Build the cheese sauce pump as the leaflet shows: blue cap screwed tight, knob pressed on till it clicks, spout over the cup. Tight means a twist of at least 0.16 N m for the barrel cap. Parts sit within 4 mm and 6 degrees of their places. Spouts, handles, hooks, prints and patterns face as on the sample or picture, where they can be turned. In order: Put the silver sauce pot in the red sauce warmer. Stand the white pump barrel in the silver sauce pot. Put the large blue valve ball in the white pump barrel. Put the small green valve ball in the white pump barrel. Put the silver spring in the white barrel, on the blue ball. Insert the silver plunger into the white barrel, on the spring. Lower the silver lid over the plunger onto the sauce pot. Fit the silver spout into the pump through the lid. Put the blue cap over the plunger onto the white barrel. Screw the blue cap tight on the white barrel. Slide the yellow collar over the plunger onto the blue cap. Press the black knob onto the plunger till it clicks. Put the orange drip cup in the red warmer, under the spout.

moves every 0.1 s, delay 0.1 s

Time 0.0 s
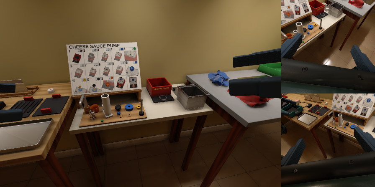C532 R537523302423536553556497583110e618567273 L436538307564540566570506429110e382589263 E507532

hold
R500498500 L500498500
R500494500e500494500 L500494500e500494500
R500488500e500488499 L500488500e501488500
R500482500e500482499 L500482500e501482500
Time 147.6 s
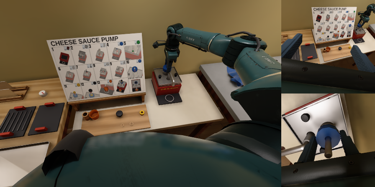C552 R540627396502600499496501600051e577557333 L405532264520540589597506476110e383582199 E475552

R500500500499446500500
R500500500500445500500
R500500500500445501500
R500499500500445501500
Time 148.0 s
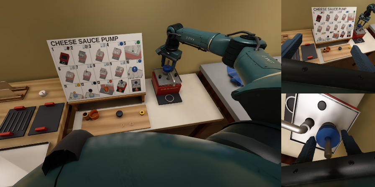C552 R540628396502600498422502563057e576557333 L405532264520540589597506476110e383582199 E475552

R500499500500449500500
R499500500500467500500
R500500500500487500500
hold
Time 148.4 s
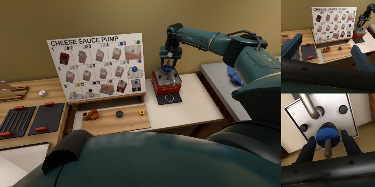C552 R540627396502600499400502501057e577557333 L405532264520540589597506476110e383582199 E475552

R500500500500500500500
R500500500500504500488
R500500500500522500500
R500500500500542500500
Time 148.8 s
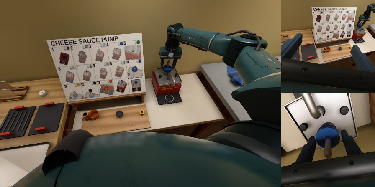C552 R540627396502600499400502500054e577557333 L405532264520540589597506476110e383582199 E475552

R501500500500552499500
R501500500500554499500
R500500500500555499500
R500500500500555499490
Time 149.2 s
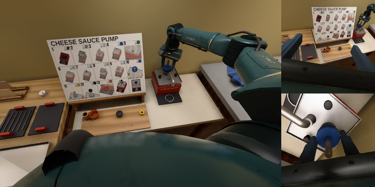C552 R540627396501600499421502562051e577557333 L405532264520540589597506476110e383582199 E475552

R500501500500554499500
R501501500500552499500
R500500500500489500500
hold
